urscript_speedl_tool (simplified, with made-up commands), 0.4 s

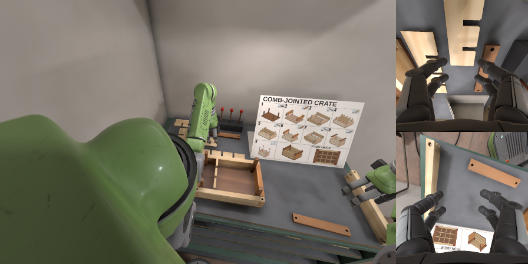R 537 514 225, 0 100 0, -99 0 -11, 69, tips 18 -42 146, 18 42 146, -18 42 147, -18 -42 147. L 81 586 573, 21 98 -4, 18 0 98, 56, tips 18 36 147, 18 -35 147, -18 -35 147, -18 35 147. Base. Head 56 44. Camera 649, 0 70 72, 100 0 0

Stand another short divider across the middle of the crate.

right: speedl(in_tool([0.001, 0.001, 0.000, 0.00, 0.00, 0.00]), a=5)
right: rq_move(117)
right: set_thumb([0.000, 0.000, 0.000])
right: set_index([0.000, 0.000, 0.000])
right: set_middle([0.000, 0.000, 0.000])
right: set_ring([0.000, 0.000, 0.000])
left: speedl(in_tool([0.162, 0.000, -0.025, 0.01, 0.41, 0.00]), a=5)
left: rq_move(110)
left: set_thumb([0.000, 0.005, 0.000])
left: set_index([0.000, -0.005, 0.000])
left: set_middle([0.000, -0.004, 0.000])
left: set_ring([0.000, 0.005, 0.000])
set_base([0.000, 0.000, 0.000])
set_head([0.00, 0.00])
